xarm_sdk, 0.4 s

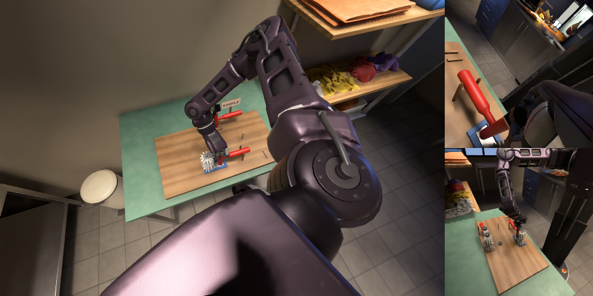R 330 -218 149, 0 0 -100, -100 0 0, 12, tips 14 21 90, 15 55 91, 5 37 57, -8 33 51, -17 33 47. Base. Head -39 62. Camera 102 -43 712, 37 -30 -88, -64 -77 0
arm.set_servo_cartesian([329.9, -217.7, 149.4, 180.0, -0.3, -90.2])
arm.set_gripper_position(128)
arm.move_thumb(14.3, 21.5, 90.5)
arm.move_index(15.1, 55.4, 91.2)
arm.move_middle(5.5, 37.0, 57.2)
arm.move_ring(-8.1, 33.1, 51.5)
arm.move_little(-17.4, 32.9, 46.7)
base.move(0.0, 0.0, 0.0)
head.move(-39.4, 61.6)

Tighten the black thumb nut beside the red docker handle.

arm.set_servo_cartesian([331.3, -218.3, 149.6, 180.0, 0.0, -147.3])
arm.set_gripper_position(0)
arm.move_thumb(15.7, 30.5, 87.1)
arm.move_index(16.5, 45.4, 87.0)
arm.move_middle(5.5, 37.0, 54.3)
arm.move_ring(-8.1, 33.1, 48.8)
arm.move_little(-17.6, 33.0, 44.0)
base.move(0.0, 0.1, 0.0)
